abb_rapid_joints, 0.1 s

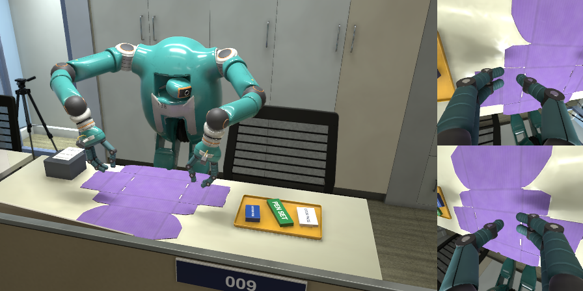R joints 90 53 -74 75 -73 63 -51, 594 -122 132, 6 43 -90, -4 -90 -43, 20, tips 0 -19 146, 12 18 147, -12 18 147. L joints 80 45 -48 57 -96 89 -69, 620 218 119, -1 -25 -97, -6 -97 25, 20, tips 0 19 146, 12 -18 147, -12 -18 147. Torso joints 452. Base. Camera 1747 442 762, -90 -13 -41, -15 99 2
T_ROB_R: MoveAbsJ [89.5,52.9,-74.1,74.9,-73.2,63.1,-51.3], vmax, fine, tool0;
T_ROB_R: g_MoveTo 20.4;
T_ROB_R: Set_thumb [0.0,-19.4,145.6];
T_ROB_R: Set_index [11.5,18.1,146.7];
T_ROB_R: Set_middle [-11.5,18.1,146.7];
T_ROB_L: MoveAbsJ [80.1,45.2,-47.8,57.2,-96.2,88.6,-69.3], vmax, fine, tool0;
T_ROB_L: g_MoveTo 20.1;
T_ROB_L: Set_thumb [0.0,19.2,145.6];
T_ROB_L: Set_index [11.5,-18.0,146.7];
T_ROB_L: Set_middle [-11.5,-18.0,146.7];
Set_torso [451.6];
Set_base [0.0,0.0,0.0];

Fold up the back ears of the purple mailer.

T_ROB_R: MoveAbsJ [89.2,53.0,-73.7,73.4,-77.6,68.5,-50.7], vmax, fine, tool0;
T_ROB_R: Set_thumb [0.0,-20.1,146.0];
T_ROB_R: Set_index [11.5,17.6,147.0];
T_ROB_R: Set_middle [-11.5,17.6,147.0];
T_ROB_L: MoveAbsJ [80.1,45.1,-47.8,57.1,-96.2,88.5,-69.3], vmax, fine, tool0;
T_ROB_L: g_MoveTo 20.2;
T_ROB_L: Set_thumb [0.0,19.5,145.5];
T_ROB_L: Set_index [11.5,-18.3,147.0];
T_ROB_L: Set_middle [-11.5,-18.3,147.0];
Set_base [-0.1,-0.1,0.0];
